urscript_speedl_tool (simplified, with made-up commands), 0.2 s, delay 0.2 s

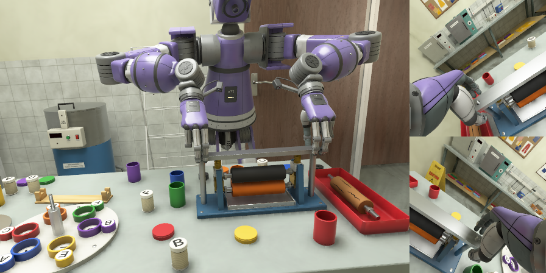R -22 233 657, 0 100 -2, 6 -2 -100, 44, tips 15 17 124, 24 76 126, 6 76 125, -10 41 64. L 271 235 674, 0 100 -3, -5 3 100, 45, tips 15 -17 124, 24 -77 125, 6 -77 125, -10 -40 64. Base. Camera 1190, -1 28 96, 100 5 0

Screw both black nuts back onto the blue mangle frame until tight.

right: speedl(in_tool([-0.001, 0.001, -0.046, 0.00, 0.00, 0.00]), a=5)
right: rq_move(136)
right: set_thumb([0.000, 0.000, 0.000])
right: set_index([0.000, 0.000, 0.000])
right: set_middle([0.000, 0.000, 0.000])
right: set_ring([0.000, 0.000, 0.000])
left: speedl(in_tool([0.000, -0.001, -0.052, 0.00, 0.00, 0.00]), a=5)
left: rq_move(137)
left: set_thumb([0.000, 0.000, 0.000])
left: set_index([0.000, 0.000, 0.000])
left: set_middle([0.000, 0.000, 0.000])
left: set_ring([0.000, 0.000, 0.000])
set_base([0.000, 0.000, 0.00])
